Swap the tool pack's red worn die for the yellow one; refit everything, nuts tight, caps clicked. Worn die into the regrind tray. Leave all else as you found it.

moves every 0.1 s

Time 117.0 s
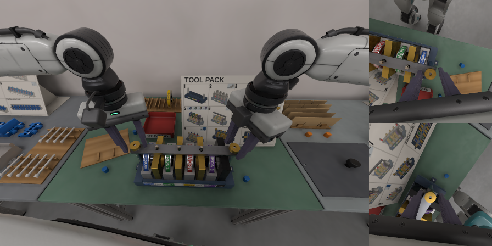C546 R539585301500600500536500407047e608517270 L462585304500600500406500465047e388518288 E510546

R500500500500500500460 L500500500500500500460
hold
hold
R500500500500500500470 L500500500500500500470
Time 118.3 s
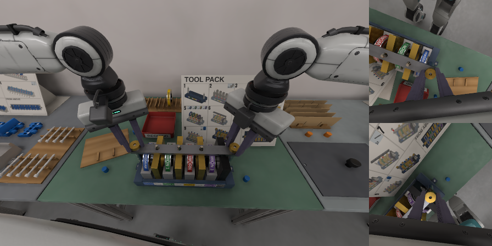C546 R539585301499600500553500415029e608518271 L462585304500600500412500453029e388516288 E510546

R500500500500448500500 L500500500500450500500
R500500500500446500500e500506502 L500500500500446500500e501493498
R500500500500445500500 L500500500500446500500
R500500500501445500500 L500500500500446500500
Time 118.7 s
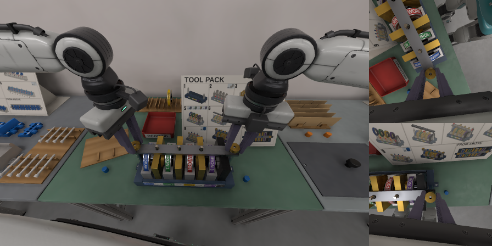C546 R539585302499600500599501489029e608521272 L462585304500600500477500403029e389514287 E510546

R500500500501446500500 L500500500500445500500e501493497
R500500500501446500500e500505501 L500500500500445500500
R501500500501445500500 L500500500500446500500
R501500500501445500500 L500500501500446500500
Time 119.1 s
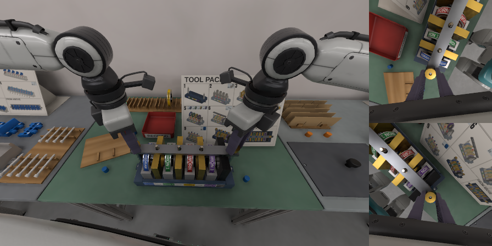C546 R539585301499600500575501567029e608524272 L462585303500600500557500418029e389511286 E510546

R501500500501446500500 L500500501500445500500e501492497
R501500500501446500500 L500500501500445500500
R501500500501445500500e500502500 L500500501500445500500
R501500500501445499500 L500500501500446500500e502491496
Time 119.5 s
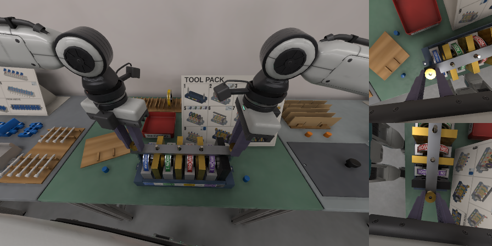C546 R539585301499600500501500600029e608527273 L462585303500600500599500488029e390508285 E510546

R501500500501446500500 L500500501500446500500
R501500500501446500500 L500500501500445500500
R501500501501445500500 L500500501500445500500e502490496
R501500501501445500500 L500500501500445500500
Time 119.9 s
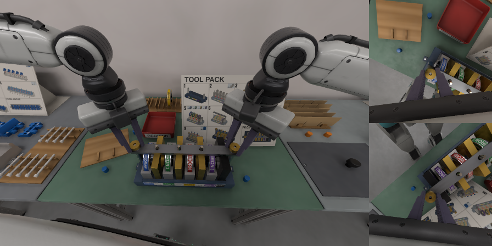C546 R539585301500600499426500567029e608530274 L462585303500600500576500565029e391504283 E510546

R501500501501445500500 L500500501500447500500
R501500501501446500500e501503500 L500500501500457500500e502492496
R500500501501446500500 L499500501500468500500
R500500501501445500500 L499500501500482500500
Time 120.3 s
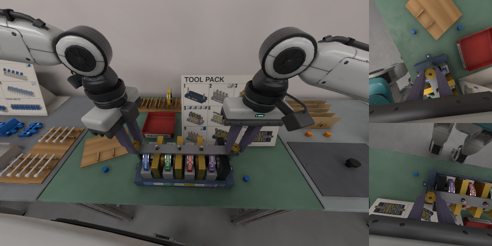C546 R539585301500600499400500491029e607532274 L462585304500600500520500598029e392500282 E510546

R500500501501446501500
R500500501501450501500e501501499
R500500501501457500500
R500500501500474500500
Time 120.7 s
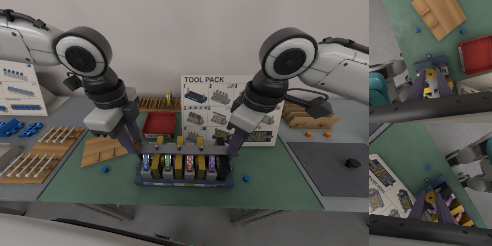C546 R539585301500600500429500430029e607533275 L462585304500600500514500599029e392500282 E510546

hold
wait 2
R500500501500500500511 L499500500500501500511
hold
hold
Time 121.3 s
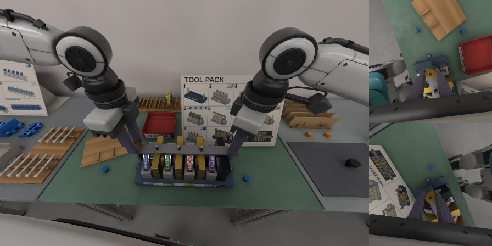C546 R539585301500600500440500420029e607534275 L462585304500600500515500599029e392500282 E510546

hold
hold
hold
L501500501500500500500
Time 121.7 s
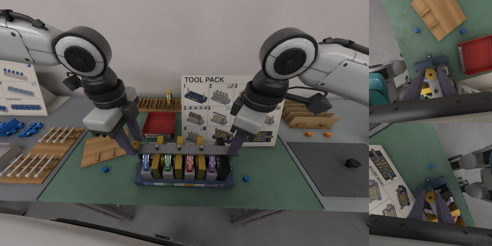C546 R539585301500600500440500420034e607534275 L462585304500600500515500599040e392500282 E510546

hold
L500500500
hold
R500500499500508500500 L500500500500507500500
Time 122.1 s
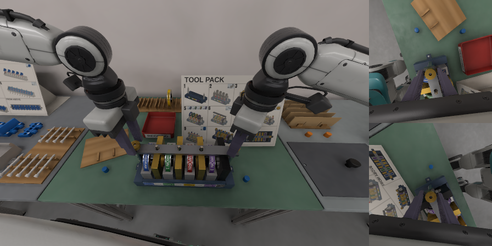C546 R539585302500600500439500421040e607534275 L462585304500600500516500599040e392500282 E510546

R500500499500520500500 L500500500500520500500
R500500500500534500500 L500500500500534500500
R500500500500546500500 L500500500500546500500e498507503
R500500500500552500500 L500500500500552500500
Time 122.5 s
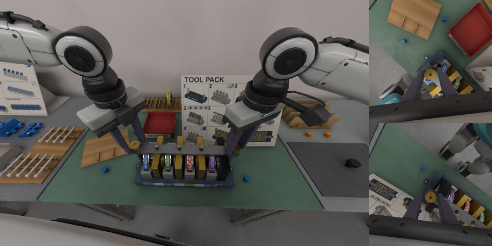C546 R539585301500600500409500458040e607533274 L462585304500600500559500580040e391503283 E510546

R500500500500554500500e502493498 L500500500500554500500
R499500500500554500500 L500501500500555500500
R500500500500555500500 L500500500500555500500e498507503
R500500500500555500500 L500500500500554500500
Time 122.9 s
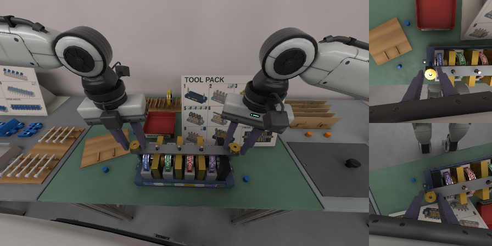C546 R539585301500600500412500548040e608530274 L462585304500600500600500500040e390507284 E510546

R500500500500554500500 L500500500500554500500
R500500500500554500500 L500500500500554500500e499506502
R500500500500555500500e501492498 L500500500500555500500
R500499500500555500500 L500500500500555500500
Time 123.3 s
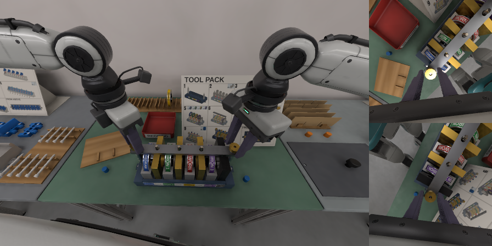C546 R539585301500600500477500597040e608528273 L462585304500600500567500425040e389510286 E510546

R500500500500554500500 L500500500500554500500
R500500500500554500500 L500500500500554500500e499506502
R500500500500554500500e500491498 L500500500500554500500
R500500500500555501500 L500500500501555500500
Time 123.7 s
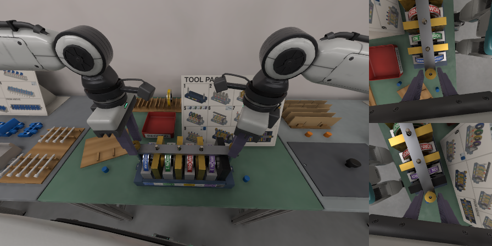C546 R539585302500600501556500583040e608525273 L462585304500600500490500401040e389513287 E510546

R500500500500555501500 L500500500501555500500
R500500499499554500500 L500500500500554500500e500505502
R500500500499554500500 L500500500500554500500
R500500500500555500500e500491498 L500501500500555500500e499505501
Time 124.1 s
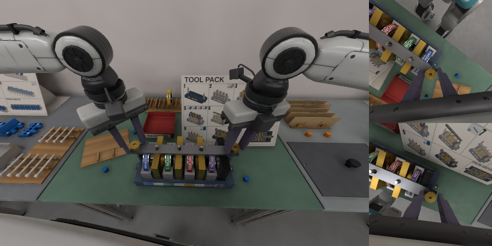C546 R539585301500600500599500513040e608523272 L462585304500600500419500441040e388516288 E510546

R500500500500555500500 L500500500500555500500
R500499500500554500500 L500500500500554500500
R500500500500554501500 L500500500500554500500e499504501
R500500500500554501500 L500500500500554500500
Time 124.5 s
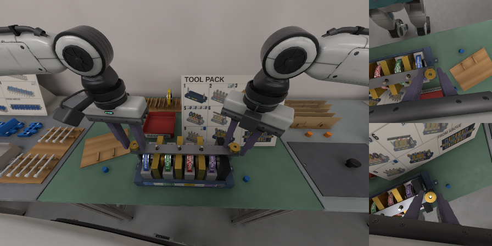C546 R539585301500600500576500435040e608519271 L462585304500600500402500520040e388518289 E510546

R500500500500554500500e499491498 L500500500500555500500
R500500500500549500500 L500500500500549500500
R500500500500540500500 L500500500500539499500
R500500500500527500500 L500500500500526500500e498500499
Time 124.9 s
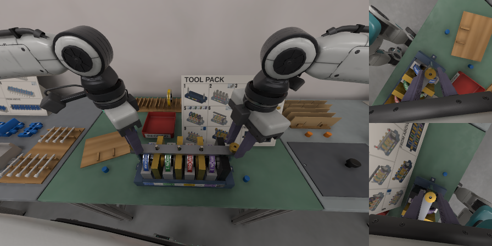C546 R539585301500600500519500402040e608516270 L462585304500600500436500577040e388521289 E510546

R500500500500512500500 L500500500500512500500
hold
hold
R500500500500499500460 L500500500500499500460
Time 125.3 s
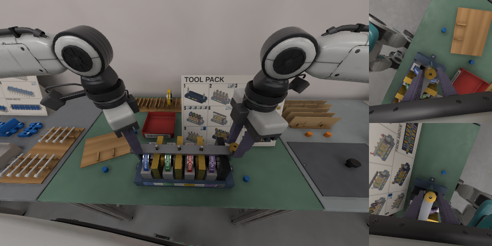C546 R539585301500600500513500401040e608516270 L462585304500600500441500581040e388520289 E510546

hold
hold
hold
hold
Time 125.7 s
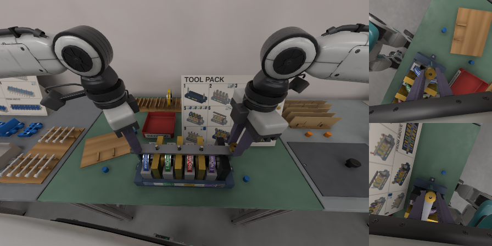C546 R539585301500600500514500401029e608516270 L462585304500600500440500580029e388520289 E510546

hold
R500500500500493500500 L500500500500493500500
R500500500500480500500e500500500 L500500500500480500500
R500500500500466500500 L500500500500466500500
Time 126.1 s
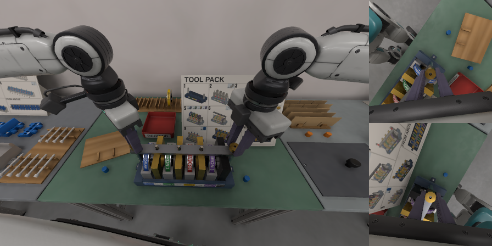C546 R539585301500600500534500406029e608516270 L462585304500600500425500566029e388520289 E510546

R500500500500454500500 L500500500500455500500
R500500500500448500500 L500500500500448500500e500494498
R500500500500446500500 L500500500500445500500
R500500500500446500500e501506501 L500500500500445500500
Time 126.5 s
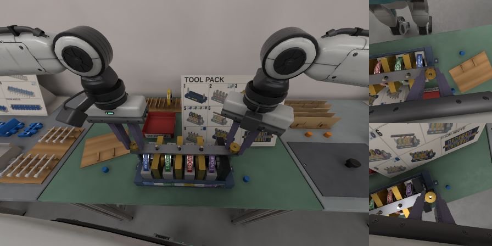C546 R539585301500600500586500449029e608520271 L462585304500600500400500503029e388518288 E510546

R500500500500445500500 L500500500500446500500
R500500500500445500500 L500500500500446500500e501493498
R500500500500446500500 L500500500500445500500
R500500500500446500500 L500500500500445500500e501493498
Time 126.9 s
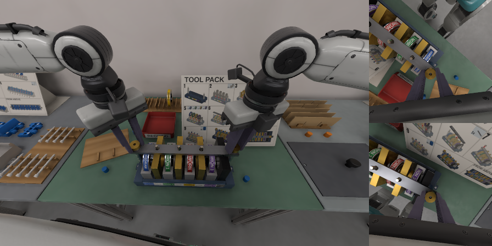C546 R539585301500600500592500539029e608523272 L462585304500600500439500421029e388516288 E510546

R500500500500445500500 L500500500500446500500
R501500500500445500500e500504501 L500500500500446500500e501493498
R501500500500446500500 L500500500500445500500
R501500500501446500500 L500500500500445500500e501493497
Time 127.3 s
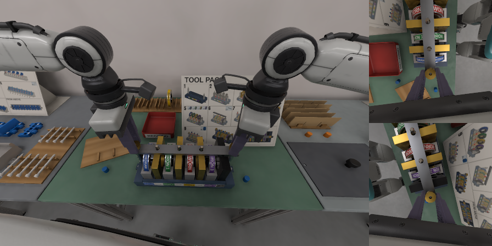C546 R539585301500600500532500595029e608526273 L462585304500600500517500401029e389513287 E510546

R501500500501445500500 L500500500500446500500
R501500500501445500500e499504501 L500500500500446500500
R501500500501446500500 L500500500500445500500
R501500500501446500500 L500500500500445500500e501492497
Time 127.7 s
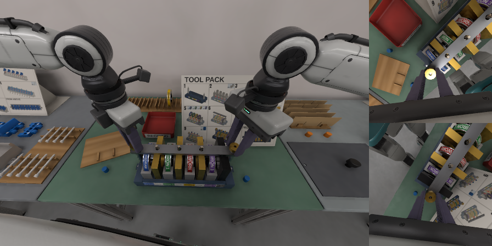C546 R539585301500600500452500587029e608528273 L462585303500600500585500447029e389510286 E510546

R501500500501445500500 L500500500500445500500
R501500501501445500500 L500500500500446500500e501491496
R501500501501445500500 L500500500500446500500
R501500501501446500500e500502500 L500500500500445500500
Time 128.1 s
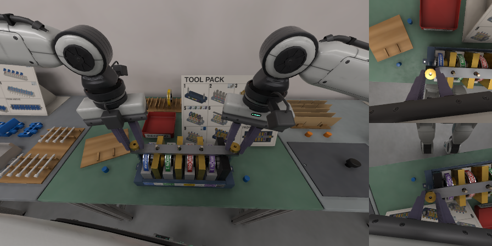C546 R539585301500600500402500522029e608531274 L462585304500600500596500527029e390506284 E510546

R500500501501446500500 L500500500500445500500e502491496
R500500501501445500500 L500500500500446500500
R500500501501445501500 L500500500500446500500e503490496
R500500501501451501500 L500500500500451500500
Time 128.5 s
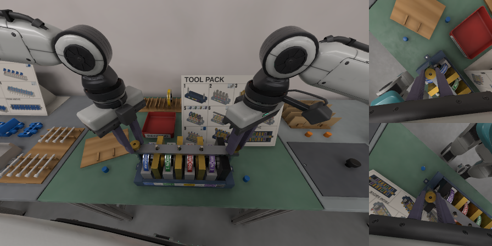C546 R539585301500600500418500443029e607533274 L462585304500600500546500589029e391502283 E510546

R500500501500460500500 L500500500500460500500
R500500501500474500500 L500500500500473500500
R500500501500489500500 L500500500500488500500
hold
